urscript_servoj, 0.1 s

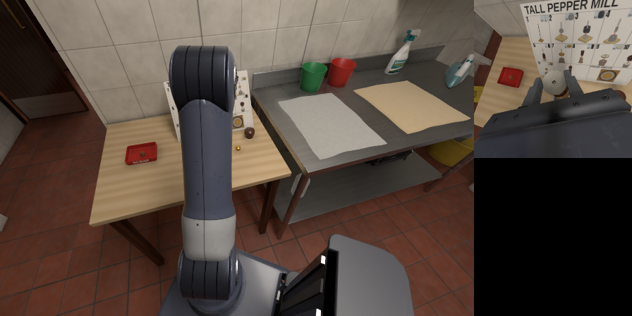R joints 71 37 75 46 41 110, 355 -550 278, 62 -36 -70, -50 -87 0, 45. Torso joints 522. Camera -32 79 745, 23 -62 -75, -93 -35 0
servoj([1.2477, 0.6421, 1.3035, 0.7980, 0.7173, 1.9251])
rq_move(151)
set_torso([0.522])

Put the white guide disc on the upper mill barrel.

servoj([1.2480, 0.6566, 1.3180, 0.8221, 0.6979, 1.8928])
rq_move(173)
